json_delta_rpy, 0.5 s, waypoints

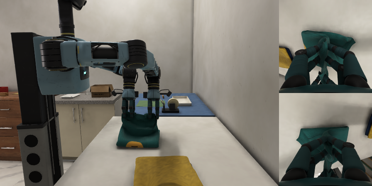R 439 22 886, -5 -29 -96, -16 -94 29, 0, tips 18 -3 131, 19 12 133, -19 21 130, -19 3 128. L 313 43 891, -6 -28 -96, 17 94 -28, 2, tips 18 8 128, 19 -10 130, -19 -16 130, -19 3 129. Base. Camera 310 -958 1173, 6 98 -17, 100 -7 -3

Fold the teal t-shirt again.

{"right": {"position": {"x": 3.6, "y": 18.8, "z": -49.3}, "rotation": {"roll": -2.6, "pitch": 0.2, "yaw": -0.2}, "thumb": {"thumb_x": 0.2, "thumb_y": 29.8, "thumb_z": -20.1}, "index": {"index_x": 0.0, "index_y": -43.0, "index_z": -33.2}, "middle": {"middle_x": 0.0, "middle_y": -38.7, "middle_z": -22.3}, "ring": {"ring_x": 0.0, "ring_y": 31.6, "ring_z": -27.8}}, "left": {"position": {"x": 3.3, "y": 20.6, "z": -47.7}, "rotation": {"roll": -2.6, "pitch": 0.3, "yaw": 0.0}, "grip": 0.00, "thumb": {"thumb_x": 0.1, "thumb_y": -22.1, "thumb_z": -13.4}, "index": {"index_x": 0.0, "index_y": 35.4, "index_z": -25.3}, "middle": {"middle_x": 0.0, "middle_y": 37.3, "middle_z": -24.4}, "ring": {"ring_x": 0.0, "ring_y": -34.3, "ring_z": -28.5}}, "base": {"forward": 0.0, "left": 0.1, "turn_left": 0.0}}
